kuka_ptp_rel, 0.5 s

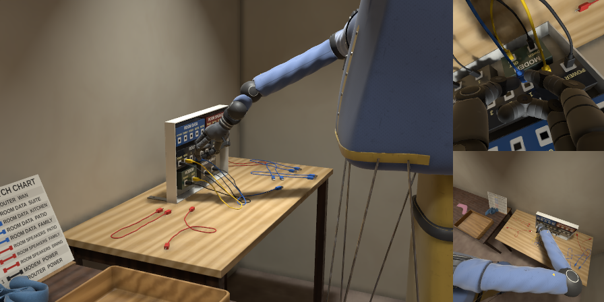R joints 7 86 -34 109 -25 -29 49, 695 -677 1004, 64 -13 -76, 59 72 37, 0, tips 0 -26 171, 15 2 170, -15 -25 119. Torso joints 915. Base. Camera 289 1586 1573, 12 -96 -23, -99 -13 0

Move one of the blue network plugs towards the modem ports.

PTP_REL {A1 0.06, A2 -0.79, A3 -0.16, A4 -0.54, A5 0.33, A6 -0.70, A7 -1.23}
